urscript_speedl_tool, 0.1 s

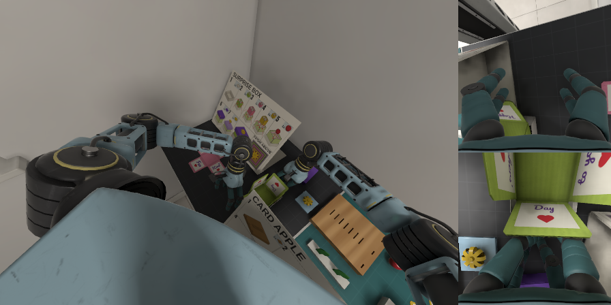R 230 632 238, -28 94 -19, -61 -2 80, 0, tips 19 21 124, 19 31 139, -19 11 140, -19 -11 140. L -11 593 182, -23 89 -40, -44 27 85, 89, tips 19 53 131, 19 -53 131, -19 -53 131, -19 53 131. Base. Camera 665, 0 84 54, 100 0 0

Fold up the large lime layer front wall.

speedl(in_tool([0.000, 0.000, 0.000, 0.00, 0.00, 0.00]), a=5) # right
rq_move(255) # right
set_thumb([0.000, 0.000, 0.000]) # right
set_index([0.000, 0.000, 0.000]) # right
set_middle([0.000, 0.000, 0.000]) # right
set_ring([0.000, 0.000, 0.000]) # right
speedl(in_tool([-0.029, 0.007, -0.012, 0.00, 0.00, 0.00]), a=5) # left
rq_move(51) # left
set_thumb([0.000, 0.000, 0.000]) # left
set_index([0.000, 0.000, 0.000]) # left
set_middle([0.000, 0.000, 0.000]) # left
set_ring([0.000, 0.000, 0.000]) # left
set_base([0.000, 0.000, 0.00])
